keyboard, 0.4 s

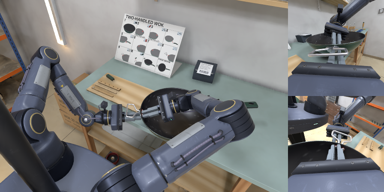R 7 663 612, -94 35 -5, -17 -34 92, 8. L -23 679 613, 100 2 7, 7 16 -99, 7. Base. Camera 746, 0 67 74, 100 0 0

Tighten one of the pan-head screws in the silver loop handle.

R> r1 k23 e8 l1 x8 L> r1 s1 k17 e6 x2
